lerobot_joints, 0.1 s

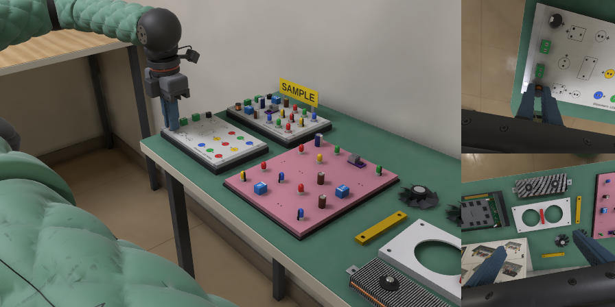R joints 62 87 -35 111 -82 115 -155, 560 -624 247, 0 0 -100, 0 100 0, 110. L joints 87 38 -87 131 88 -92 -94, 541 41 25, 0 0 -100, -11 -99 0, 12. Torso joints 485. Base. Camera 47 -723 459, 57 65 -50, 73 -68 -5
{"right_j1.pos": 62.0, "right_j2.pos": 86.7, "right_j3.pos": -35.5, "right_j4.pos": 111.1, "right_j5.pos": -81.6, "right_j6.pos": 115.1, "right_j7.pos": -154.5, "right_grip.pos": 100, "left_j1.pos": 87.0, "left_j2.pos": 37.7, "left_j3.pos": -87.3, "left_j4.pos": 130.5, "left_j5.pos": 88.3, "left_j6.pos": -92.2, "left_j7.pos": -93.6, "left_grip.pos": 11, "t1.pos": 484.6, "forward.pos": 0.0, "left.pos": 0.0, "turn_left.pos": 0.0}

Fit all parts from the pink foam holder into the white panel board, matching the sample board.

{"right_j1.pos": 62.1, "right_j2.pos": 86.6, "right_j3.pos": -35.4, "right_j4.pos": 111.0, "right_j5.pos": -81.6, "right_j6.pos": 115.2, "right_j7.pos": -154.5, "right_grip.pos": 100, "left_j1.pos": 87.0, "left_j2.pos": 37.7, "left_j3.pos": -87.3, "left_j4.pos": 130.4, "left_j5.pos": 88.2, "left_j6.pos": -92.2, "left_j7.pos": -93.1, "left_grip.pos": 25, "t1.pos": 484.3, "forward.pos": 0.0, "left.pos": 0.0, "turn_left.pos": 0.0}
